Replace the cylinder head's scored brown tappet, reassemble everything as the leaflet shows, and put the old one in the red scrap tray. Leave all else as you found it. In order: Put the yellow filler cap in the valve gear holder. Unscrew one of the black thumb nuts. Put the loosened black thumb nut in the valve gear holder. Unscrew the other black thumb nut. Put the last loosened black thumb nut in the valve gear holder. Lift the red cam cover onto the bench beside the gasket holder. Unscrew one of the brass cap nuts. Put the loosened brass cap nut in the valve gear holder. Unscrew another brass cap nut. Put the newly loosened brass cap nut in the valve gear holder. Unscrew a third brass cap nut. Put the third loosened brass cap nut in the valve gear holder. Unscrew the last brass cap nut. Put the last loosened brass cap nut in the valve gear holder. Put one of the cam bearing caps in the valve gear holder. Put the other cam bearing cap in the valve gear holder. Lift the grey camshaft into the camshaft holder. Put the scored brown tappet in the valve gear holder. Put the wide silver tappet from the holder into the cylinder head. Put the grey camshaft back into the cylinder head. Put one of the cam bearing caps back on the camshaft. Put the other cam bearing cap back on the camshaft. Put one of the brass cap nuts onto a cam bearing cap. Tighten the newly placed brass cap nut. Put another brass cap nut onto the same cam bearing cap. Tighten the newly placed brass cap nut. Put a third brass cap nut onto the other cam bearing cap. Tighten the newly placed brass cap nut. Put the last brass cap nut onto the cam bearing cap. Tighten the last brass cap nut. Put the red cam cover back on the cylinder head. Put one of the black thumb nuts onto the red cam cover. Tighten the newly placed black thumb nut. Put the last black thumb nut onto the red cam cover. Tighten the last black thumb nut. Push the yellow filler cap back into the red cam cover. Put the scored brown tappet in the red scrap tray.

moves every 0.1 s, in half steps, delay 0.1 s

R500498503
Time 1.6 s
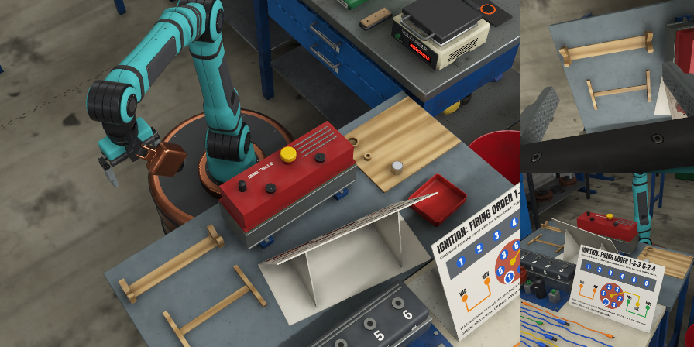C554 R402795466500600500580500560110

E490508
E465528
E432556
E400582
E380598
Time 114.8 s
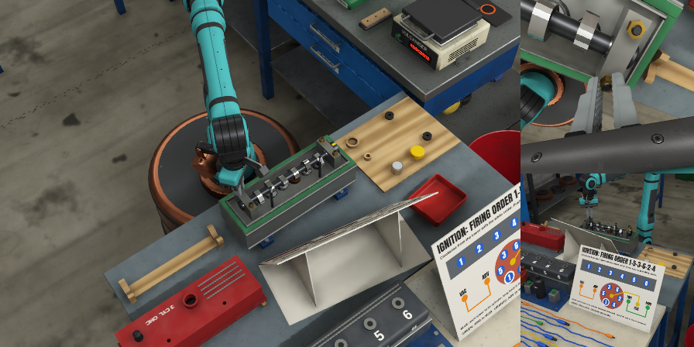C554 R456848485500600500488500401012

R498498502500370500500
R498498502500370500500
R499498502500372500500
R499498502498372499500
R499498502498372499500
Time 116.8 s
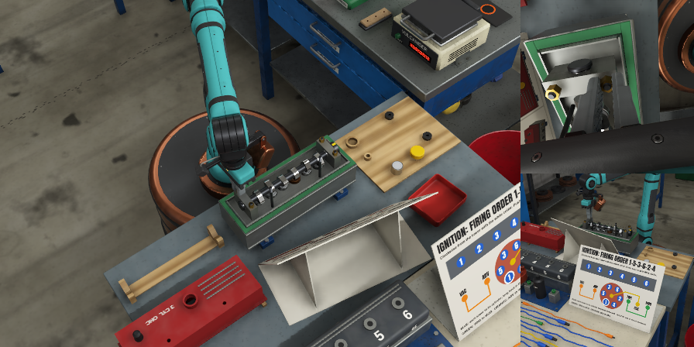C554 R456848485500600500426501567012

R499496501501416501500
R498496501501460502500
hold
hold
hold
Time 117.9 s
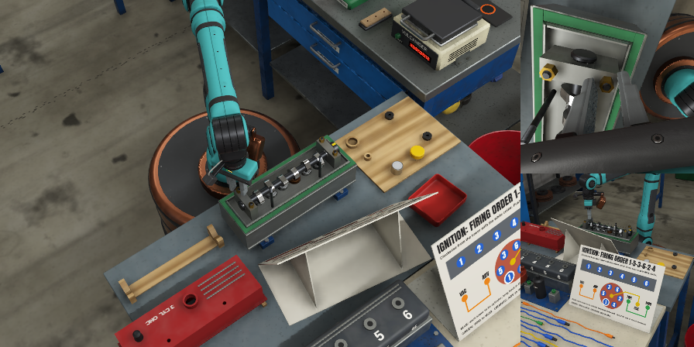C554 R456848485500600500418500557023

R499498501500626500500
R499498502500626500500
R499498504500626500500
R499498504498628500500
R500498502498628500500
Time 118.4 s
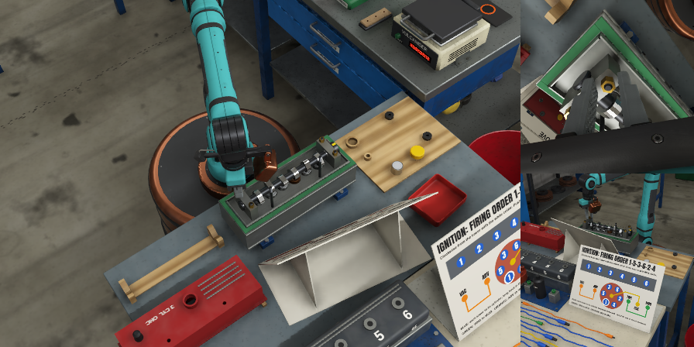C554 R456848484500600501513499599023

R500498502498626500500
R501498502500626500500
R500498503500626500500
R499498501500628500500
R499498502498628499500
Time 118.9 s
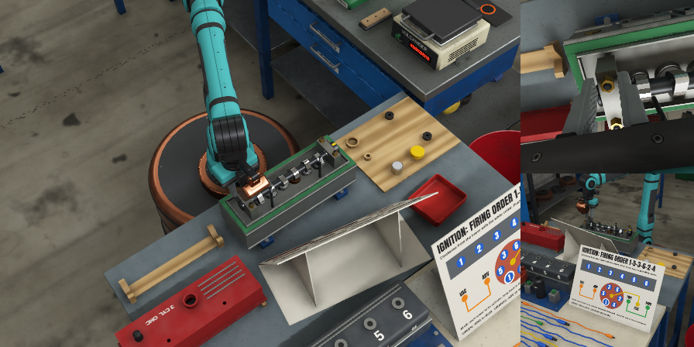C554 R456848484500600500586500551023

R499498502498626499500
R499496504500626500500
R500498502500626502500
R501498502501628502500
R499498503500628500500
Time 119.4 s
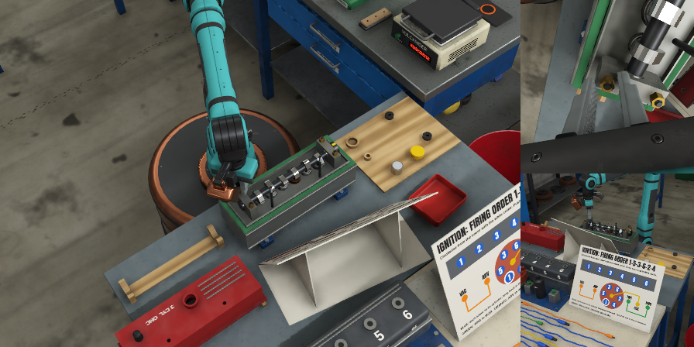C554 R456848484500600500584500446023

R500498503500626500500
R499498502500626500500
R499498502500626500500
R499498502500626500500
R500498502500626500500
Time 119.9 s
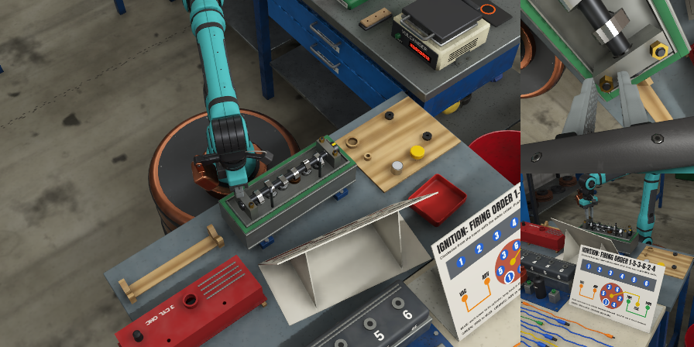C554 R456848484500600500499500400023

R500498502500628500500
R501498502500620500500
R499496503500582500500
R500498503500540500500
hold
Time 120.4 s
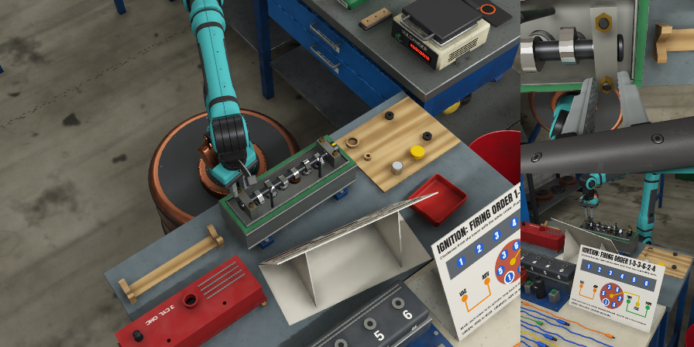C554 R456848485500600500426500433023

R500498503500500500477
hold
hold
R499496502500500500500
R499496502500492500500
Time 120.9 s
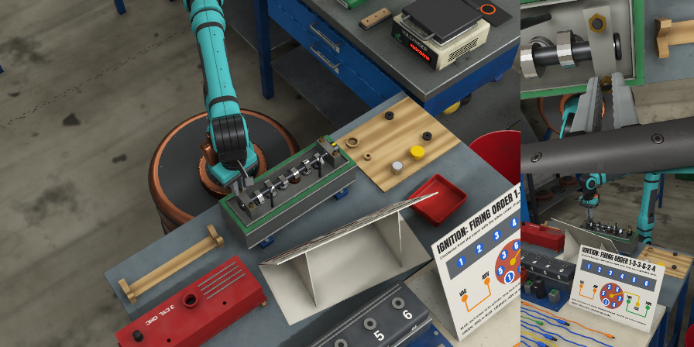C554 R456848485500600500423500436012

R499496502500456500500
R499496502500414500500
R499496501500384500500
R498496501500374500500
R498496501500374500500
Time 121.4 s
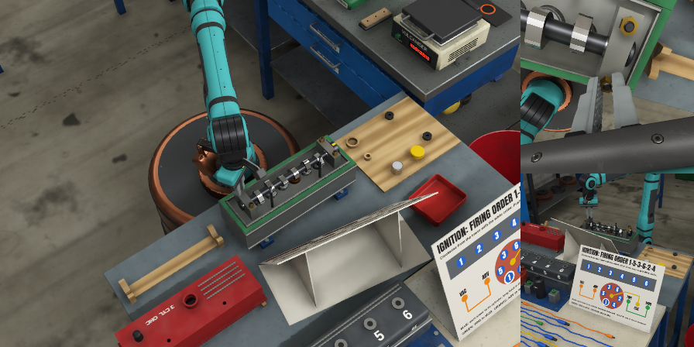C554 R456848485500600500467500406012

R499496502500374500500
R500496502500374500500
R500496502498372500500
R499496502498372499500
R499496502500374500500
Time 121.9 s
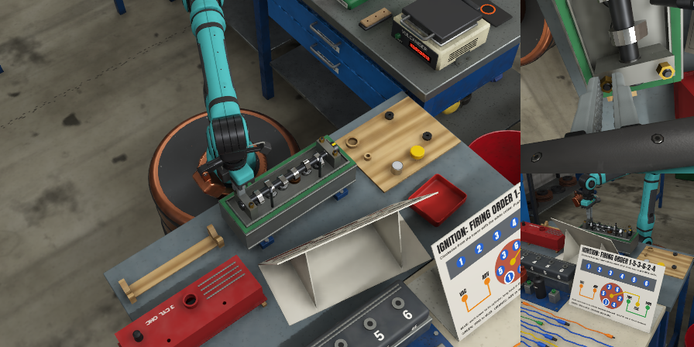C554 R456848485500600500562500422012

R499496501500374500500
R498496501500374500500
R498496501500372500500
R498494502500374500500
R498494502500374500500
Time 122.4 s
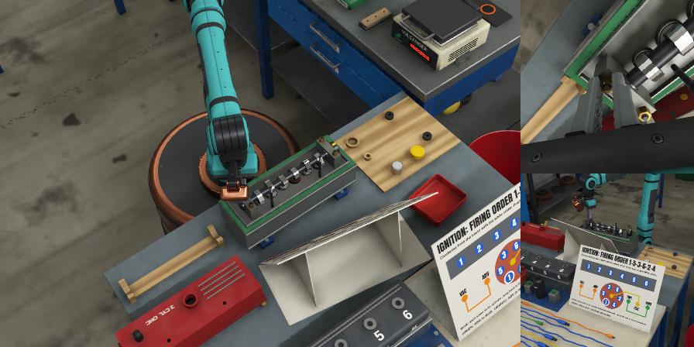C554 R456848485500600500599500510012

R500494502500374500500
R499494502500372500500
R499494502500372500500
R499494501500372500500
R498494501500374500500
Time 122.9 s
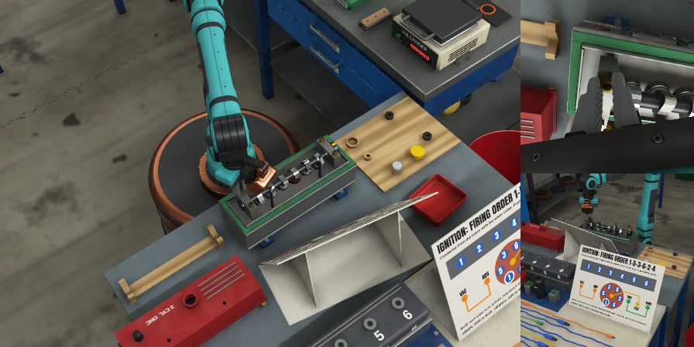C554 R456848485499600500544500590012

R498494501502374499500
R498494502502374500500
R498494502500374500500
R500494502500372500500
R499494502500372500500
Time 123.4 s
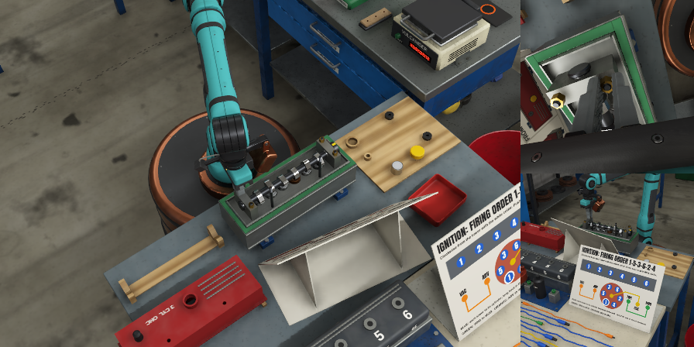C554 R456848485500600500448500586012

R499494502500380500500
R498494501500418500500
hold
R498494501500490500500
hold
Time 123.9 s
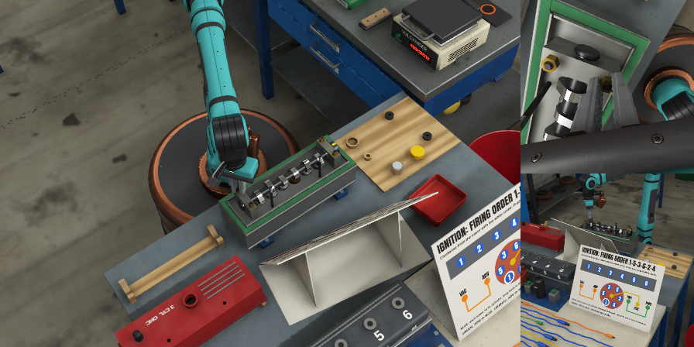C554 R456848485500600500406500535012

hold
R498496501500500500515
R498496501500508500511
R498498501500546500500
R501500502500588500500
R501500502500618500500
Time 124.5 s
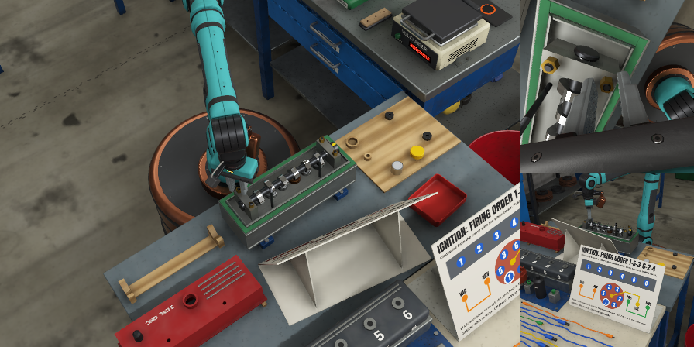C554 R456848484500600500409500542023

R499498503500626500500
R500498503500626500500
R500498504500626500500
R499498502500626500500
R500498502500628500500
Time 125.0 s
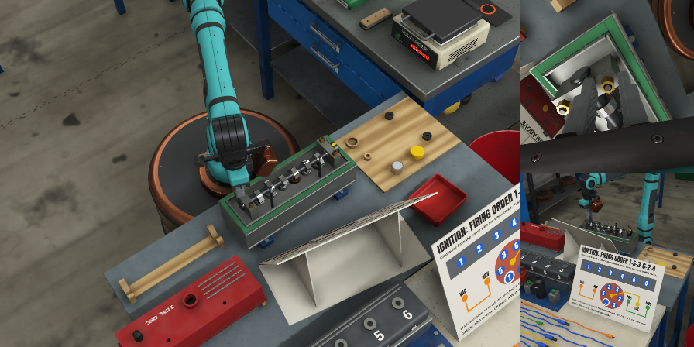C554 R456848485500600500483500599023

R500498502498628500500
R500498502498628500500
R499496503498626501500
R500498503500626500500
R500498503500626500500
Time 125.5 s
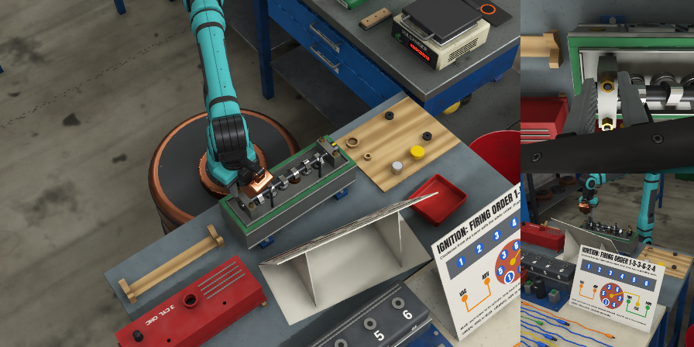C554 R456848484500600500581500559023

R499498502500626500500
R499498502500626500500
R500498502498628500500
R500498502498628500500
R499498502500626500500
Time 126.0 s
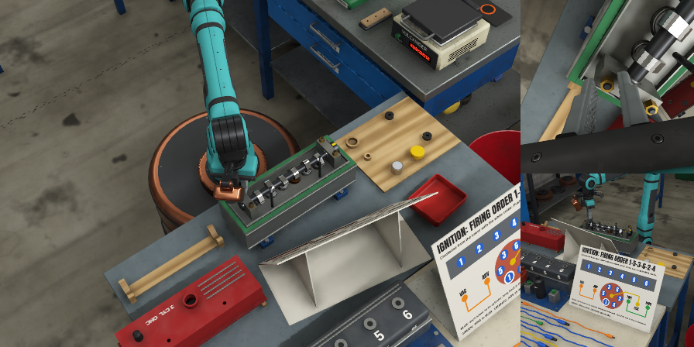C554 R456848484500600500593500463023

R499498503500626500500
R500498503500626500500
R500496503500628500500
R499498502500626500500
R499498502502626501500
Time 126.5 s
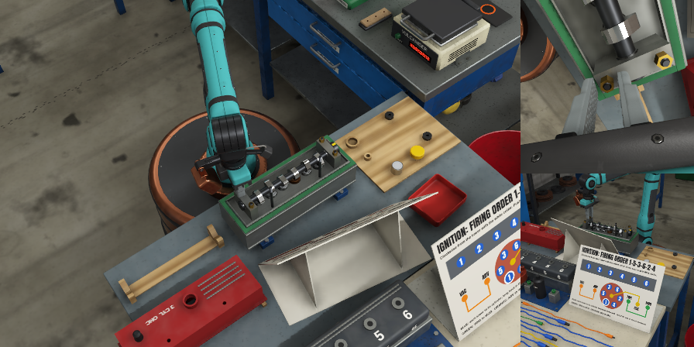C554 R456848485500600500519500402023

R500498502502626500500
R500498502500628500500
R501498502500620500500
R499498503500582500500
R500498503500540500500
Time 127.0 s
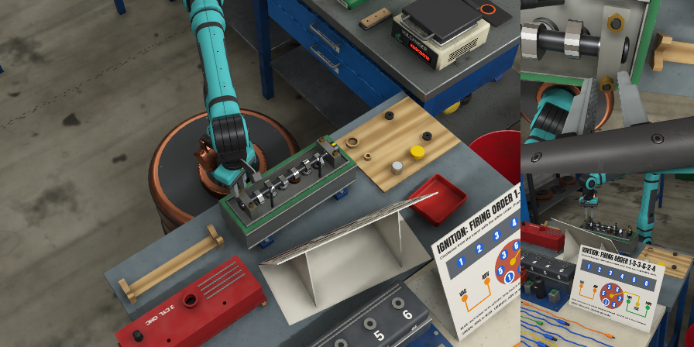C554 R456848485500600500435500424023

hold
R499498502500500500477
hold
hold
R499498502500500500500
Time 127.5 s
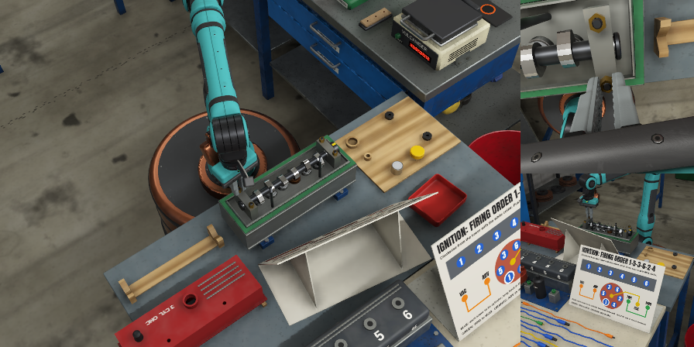C554 R456848485500600500423500436012

R499498502500492500500
R499498502500456500500
R499496502500412500500
R499496501500384500500
R498496501500374500500
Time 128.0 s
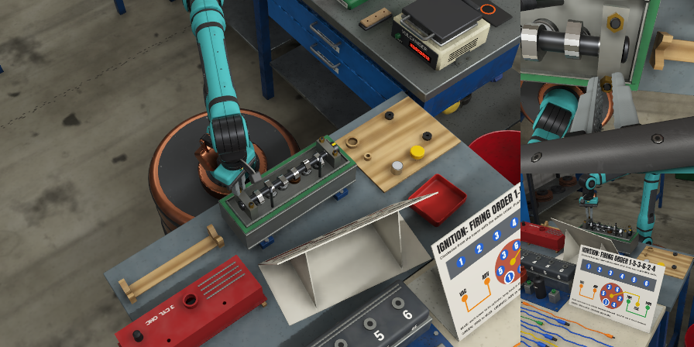C554 R456848485500600500449500414012

R498496501500374500500
R500496502498374500500
R500496502498374500500
R500496502498374500500
R499496502500372500500
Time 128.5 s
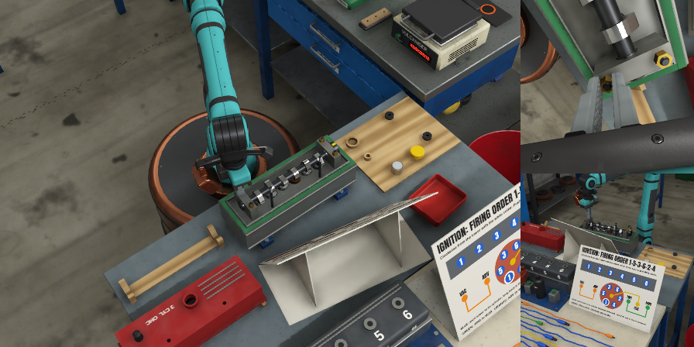C554 R456848485500600500545500411012

R499496502500372500500
R499496501500372500500
R498496501499374498500
R499496503499374498500
R498496502500374500500
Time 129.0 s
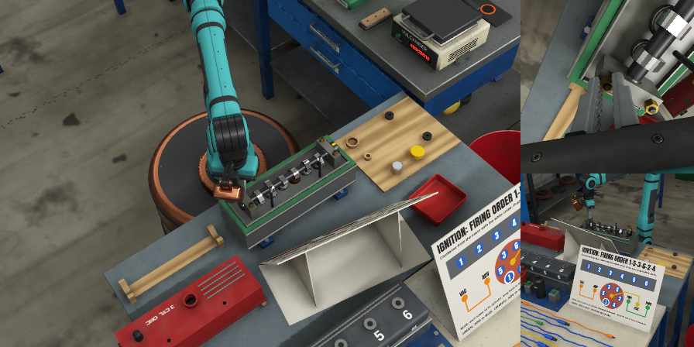C554 R456848485500600500600500490012

R498496502500374500500
R500494502500374500500
R499494502500372500500
R499494502500372500500
R499494501500372500500
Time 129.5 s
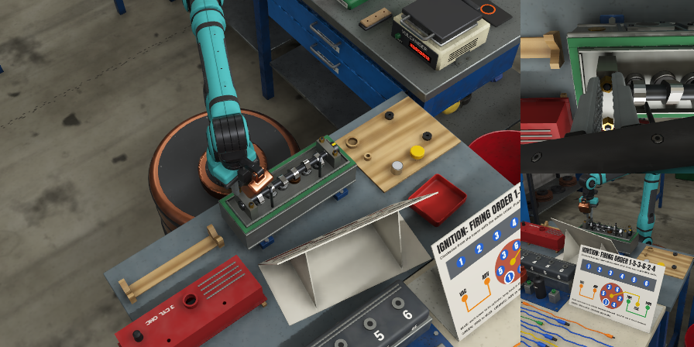C554 R456848485500600500561501579012

R498494501500374500500
R499494503500374500500
R498494502500374500500
R498494502502374500500
R498494501501374502500
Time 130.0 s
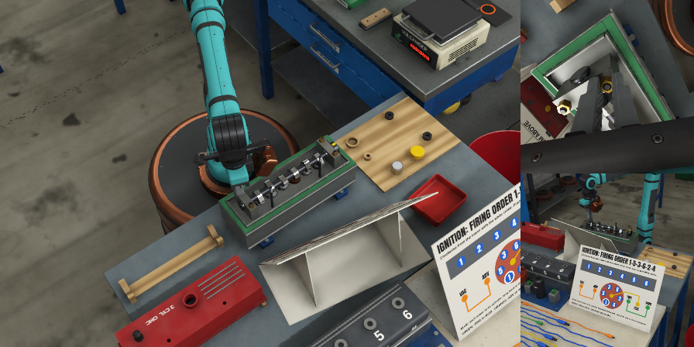C554 R456848485500600500466501594012

R499494502499372502500
R499494502500380500500
R499494501500418500500
R498494501500460500500
hold
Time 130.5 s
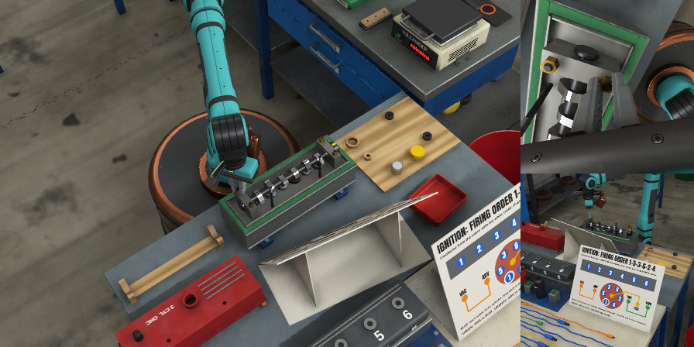C554 R456848485500600500406500535012

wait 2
R498496501500502500515
R498498501500508500511
R498498501500546500500
R498498501500588500500
R498498501500618500500
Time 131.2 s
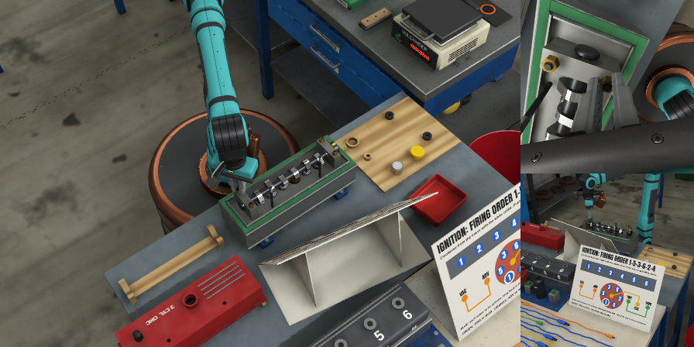C554 R456848485500600500413500549023

R499498503500626500500
R500498503500628500500
R501498503500628500500
R499498502500626500500
R500498502500626500500
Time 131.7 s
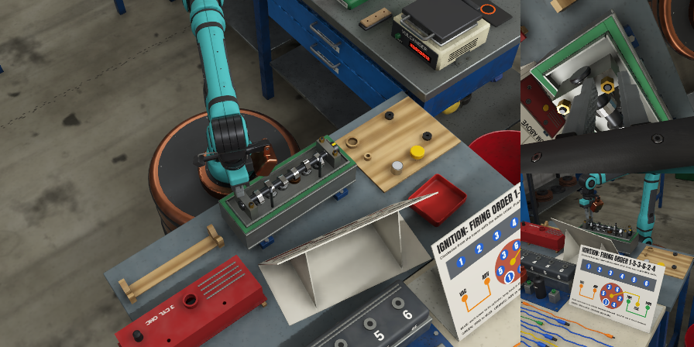C554 R456848484500600500483500599023

R500498502500626500500
R500498502498628500500
R499498503498628501500
R500498503498626501500
R500498503500626500500
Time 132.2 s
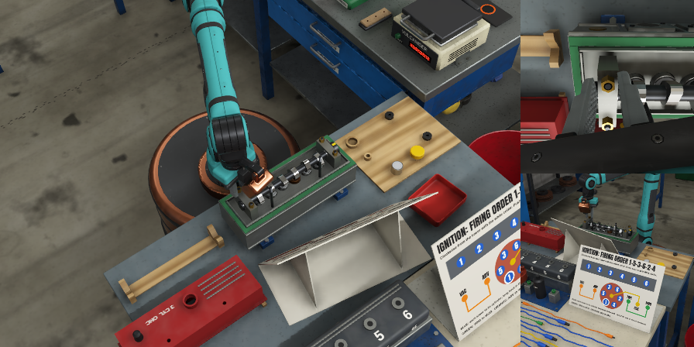C554 R456848484500600500581500559023

R501498503500626500500
R499496502500628500500
R500496502500626500500
R500498502500626500500
R501498502500626500500
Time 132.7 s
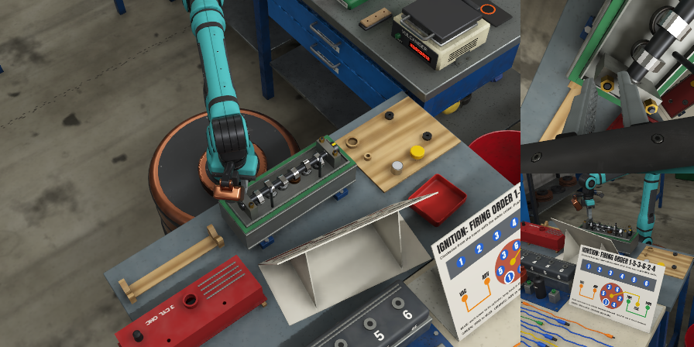C554 R456847484500600500596500473023

R499498503498628501500
R500498503498628501500
R500498503500626500500
R499498502500626500500
R499498502500626500500
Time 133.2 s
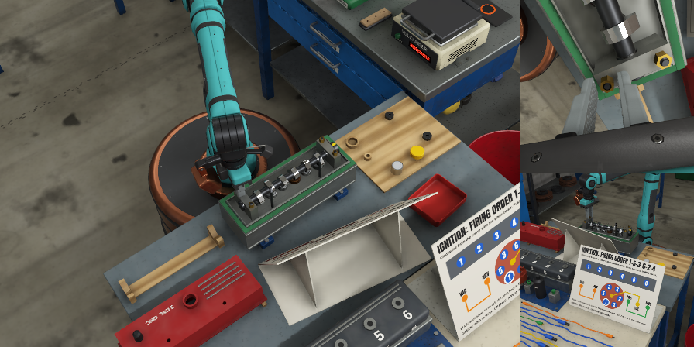C554 R456847485500600500529500404023

R500498502500628500500
R500498502500628500500
R499498503500620500500
R499498503500582500500
hold
